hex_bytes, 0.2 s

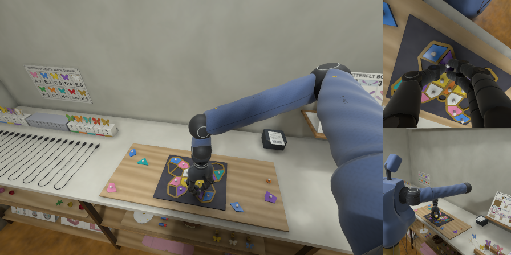R 36 732 457, 0 100 1, -97 0 -26, 2, tips 0 -14 176, 15 12 179, -15 9 177. Head -17 38. Camera 787, 0 62 78, 100 0 0

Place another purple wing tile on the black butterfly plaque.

809805817800800800FFF800800800800800800800800800800800
